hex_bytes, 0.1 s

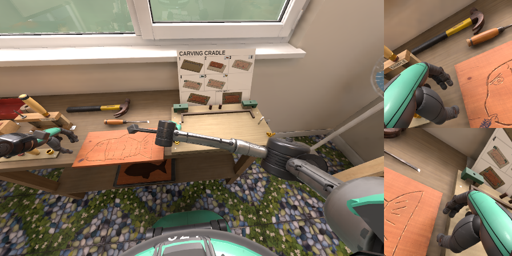R -106 486 317, -14 99 1, 5 0 100, 40, tips 15 19 124, 24 74 125, 6 75 125, -10 40 66, -22 39 60. L -511 488 280, 13 99 4, 26 1 -97, 40, tips 14 -19 124, 24 -74 125, 6 -75 125, -10 -40 66, -21 -40 59. Base. Head -6 44. Camera 510, 1 79 62, 100 -1 0

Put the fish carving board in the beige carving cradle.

7EF8008728008008009458008008008008008008008008008008008008008008007F57F887980080080094C800800800800800800800800800800800800800800800800800800800800
